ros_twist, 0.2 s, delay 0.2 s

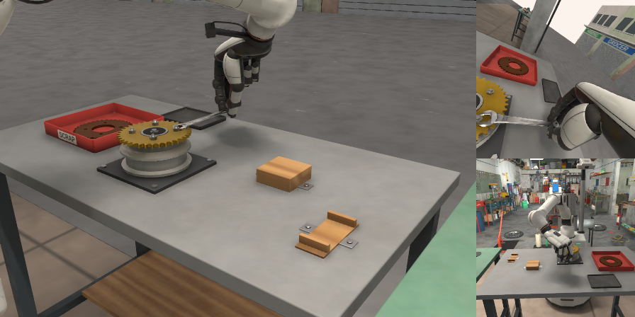R 754 -21 98, 1 10 -99, 43 90 10, 9, tips 21 52 176, 34 79 178, 8 85 178, -14 61 79, -31 60 72. Base. Camera 18 -751 409, 66 64 -39, 69 -73 -1

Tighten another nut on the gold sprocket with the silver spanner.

twist: {linear: {x: -0.004, y: -0.002, z: 0.002}, angular: {x: -0.01, y: 0.02, z: -0.04}}
gripper: {position: 0.000}
thumb: {thumb_x: 0.000, thumb_y: 0.000, thumb_z: 0.000}
index: {index_x: 0.000, index_y: 0.000, index_z: 0.000}
middle: {middle_x: 0.000, middle_y: 0.000, middle_z: 0.000}
ring: {ring_x: 0.000, ring_y: 0.000, ring_z: 0.000}
little: {little_x: 0.000, little_y: 0.000, little_z: 0.000}
cmd_vel: {linear: {x: 0.000, y: 0.000}, angular: {z: 0.00}}
